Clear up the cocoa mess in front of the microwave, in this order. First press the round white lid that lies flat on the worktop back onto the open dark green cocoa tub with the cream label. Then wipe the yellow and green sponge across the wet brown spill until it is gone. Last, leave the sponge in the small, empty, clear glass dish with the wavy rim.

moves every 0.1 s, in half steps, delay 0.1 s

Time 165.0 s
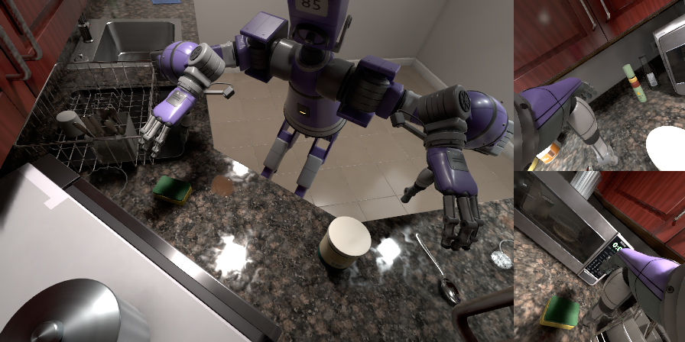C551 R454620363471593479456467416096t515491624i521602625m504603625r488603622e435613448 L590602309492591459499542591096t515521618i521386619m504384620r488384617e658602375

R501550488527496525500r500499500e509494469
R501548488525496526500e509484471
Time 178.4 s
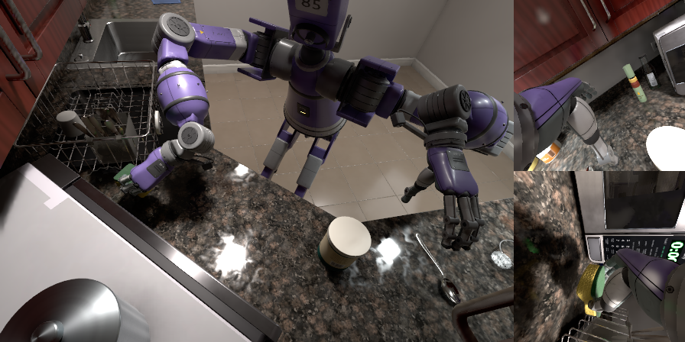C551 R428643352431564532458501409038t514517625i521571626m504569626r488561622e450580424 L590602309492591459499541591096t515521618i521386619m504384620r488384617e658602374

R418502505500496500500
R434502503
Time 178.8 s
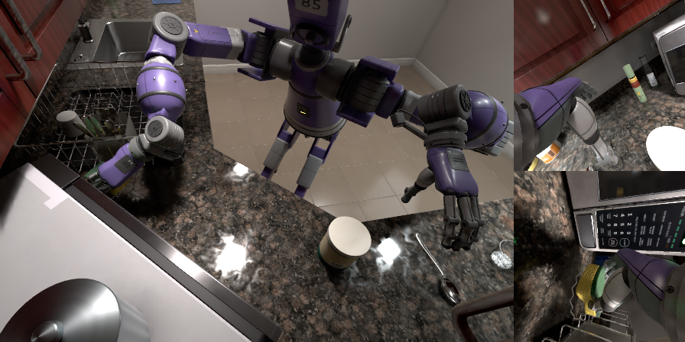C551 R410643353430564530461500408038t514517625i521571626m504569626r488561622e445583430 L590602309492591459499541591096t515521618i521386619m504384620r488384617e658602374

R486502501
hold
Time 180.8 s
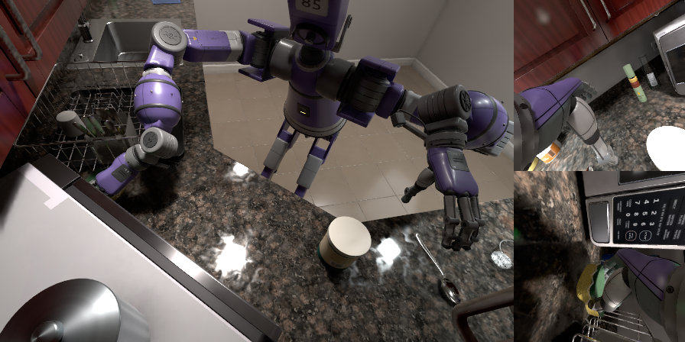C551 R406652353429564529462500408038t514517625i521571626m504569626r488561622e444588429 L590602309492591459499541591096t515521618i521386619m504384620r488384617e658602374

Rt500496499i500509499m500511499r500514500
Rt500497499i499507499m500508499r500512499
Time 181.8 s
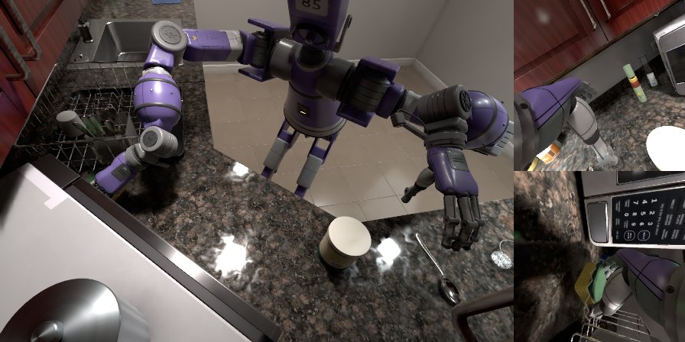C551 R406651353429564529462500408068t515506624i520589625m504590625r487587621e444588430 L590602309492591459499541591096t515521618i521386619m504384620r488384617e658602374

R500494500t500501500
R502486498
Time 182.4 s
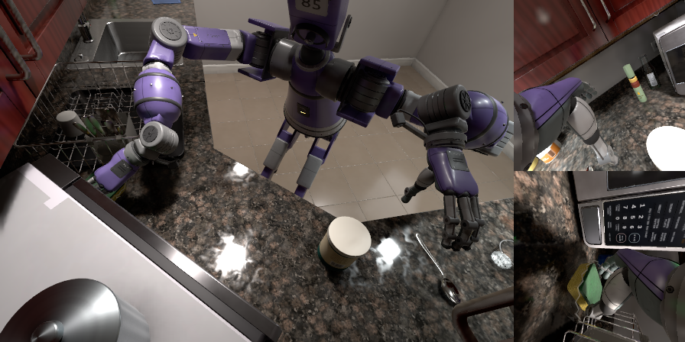C551 R408646352429564529462500408068t515506624i521590625m504588625r487588621e444585430 L590602309492591459499541591096t515521618i521386619m504384620r488384617e658602374

R568452497
R580454500t500498500i500502500m500503500r500502500
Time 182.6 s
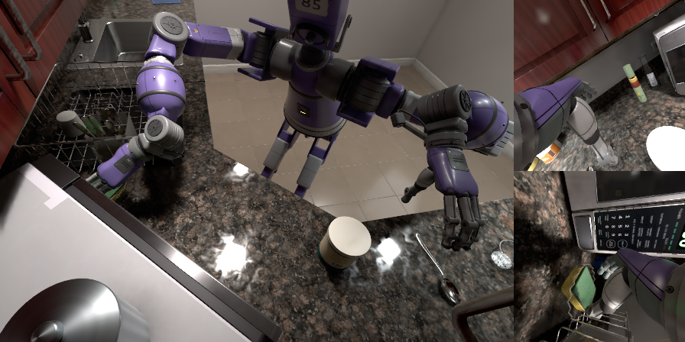C551 R413640352429564529462500408068t515505625i521589625m504588625r487589621e446582430 L590602309492591459499541591096t515521618i521386619m504384620r488384617e658602374

R585460501
R583462501t500498500m500502500r500502500
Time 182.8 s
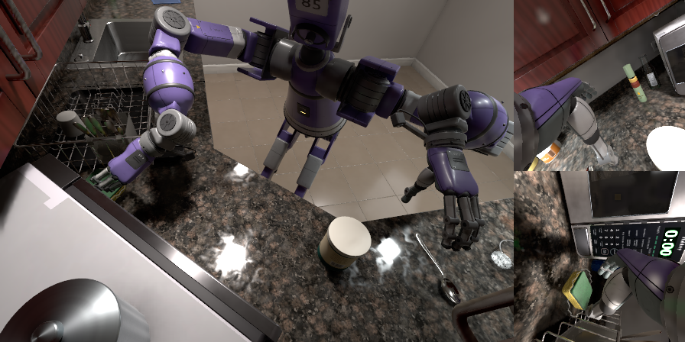C551 R422635352429564529462500408071t515504624i521590625m504590625r487590621e447578429 L590602309492591459499541591096t515521618i521386619m504384620r488384617e658602374

R570468501i500501500
R554476500
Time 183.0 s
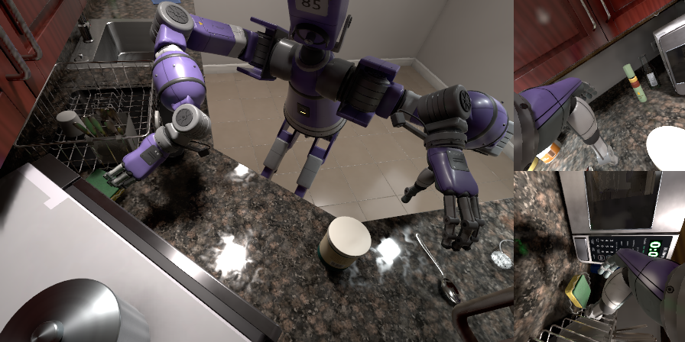C551 R431631352429564529462500407073t515503625i521591625m504591625r487591621e450575428 L590602309492591459499541591096t515521618i521386619m504384620r488384617e658602374

R538482500
R522490502
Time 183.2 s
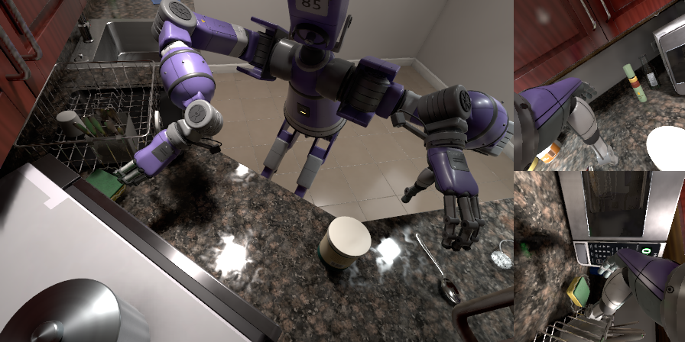C551 R437628352429564529462500408074t515502624i521591625m504591625r487592621e452573426 L590602309492591459499541591096t515521618i521386619m504384620r488384617e658602374

hold
hold
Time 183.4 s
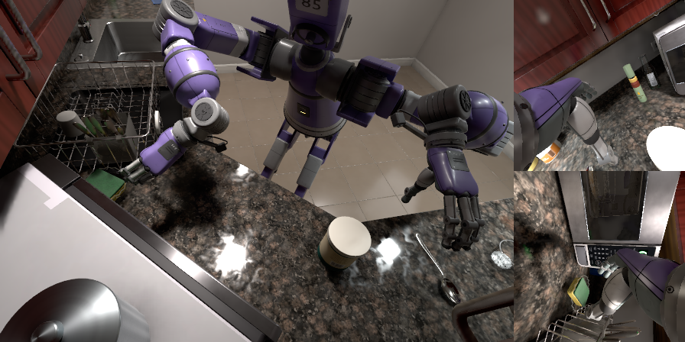C551 R440627352429564529462500408074t515502624i521591625m504592625r487592621e453572426 L590602309492591459499541591096t515521618i521386619m504384620r488384617e658602374

R500500498
hold
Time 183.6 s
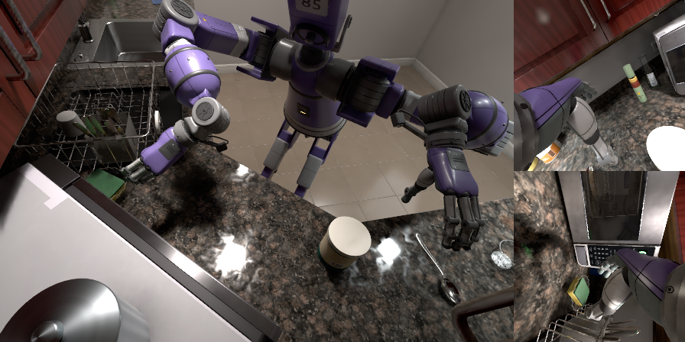C551 R440627352429564529462500408074t515502624i521591625m504592625r487592621e453572426 L590602309492591459499541591096t515521618i521386619m504384620r488384617e658602374

hold
hold
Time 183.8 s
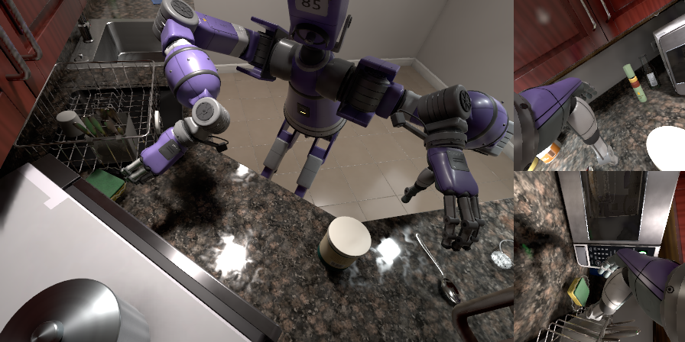C551 R440627352429564529462500408074t515502624i521591625m504592625r487592621e453572425 L590602309492591459499541591096t515521618i521386619m504384620r488384617e658602374

hold
hold
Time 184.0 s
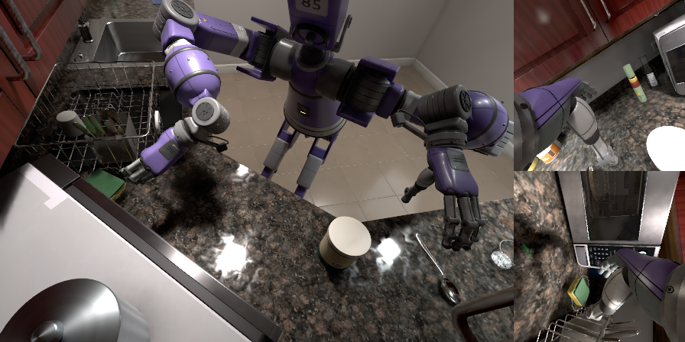C551 R440627352429564529462500408074t515502624i521591625m504592625r487592621e453572425 L590602309492591459499541591096t515521618i521386619m504384620r488384617e658602374

hold
hold
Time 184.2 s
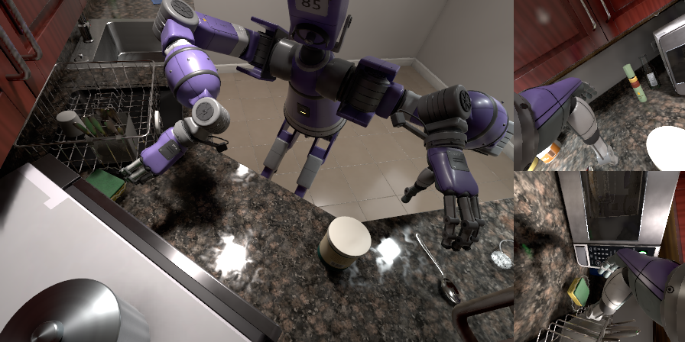C551 R440627352429564529462500408074t515502624i521591625m504592625r487592621e453572425 L590602309492591459499541591096t515521618i521386619m504384620r488384617e658602374

hold
hold
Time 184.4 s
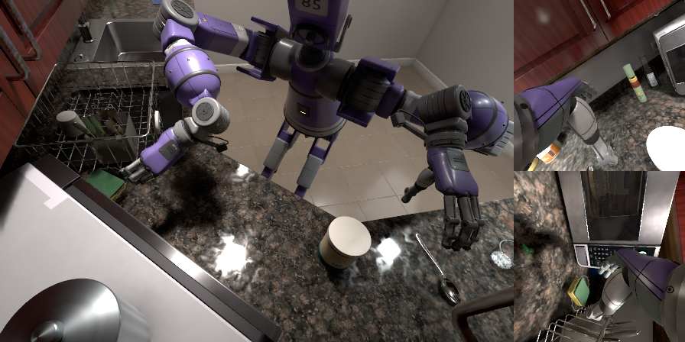C551 R440627352429564529462500408074t515502624i521591625m504592625r487592621e453572425 L590602309492591459499541591096t515521618i521386619m504384620r488384617e658602374

hold
hold
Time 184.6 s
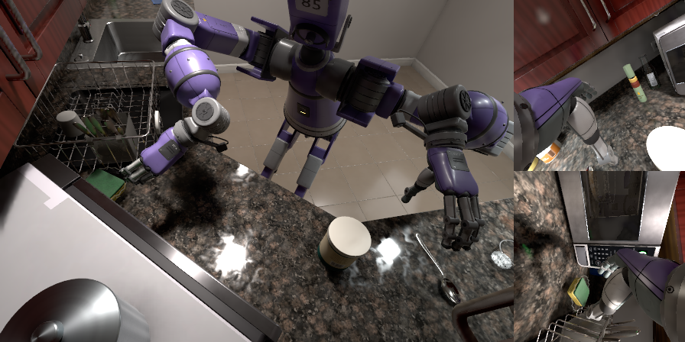C551 R440627352429564529462500408074t515502624i521591625m504592625r487592621e453572425 L590602309492591459499541591096t515521618i521386619m504384620r488384617e658602374

hold
hold
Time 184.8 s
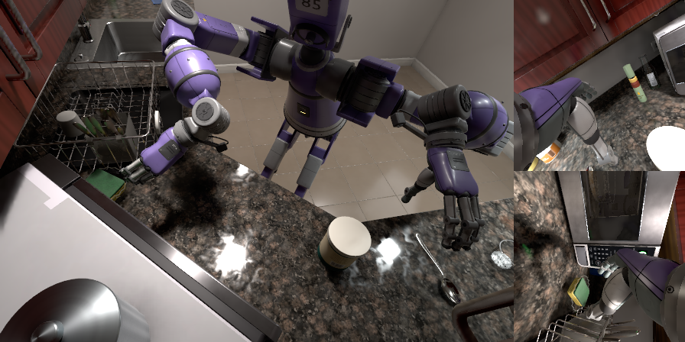C551 R440627352429564529462500408074t515502624i521591625m504592625r487592621e453572425 L590602309492591459499541591096t515521618i521386619m504384620r488384617e658602374

done
